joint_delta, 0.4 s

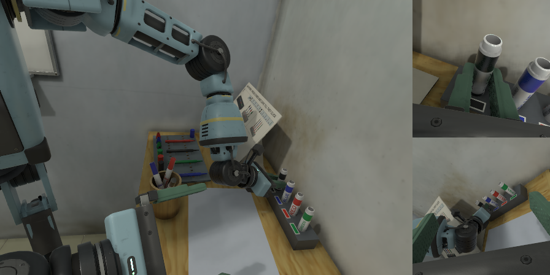R joints 61 -13 -73 58 120 -20 140, 421 332 244, 7 99 -10, 75 -12 -65, 110. L joints 31 74 -73 84 -7 -75 -37, 292 728 70, 26 91 -34, 96 -28 -1, 19. Torso joints 489. Base. Camera 563 194 503, -68 55 -49, 58 81 11

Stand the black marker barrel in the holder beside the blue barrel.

R500499501499500499499500 L499489499485496505503481 B500500500
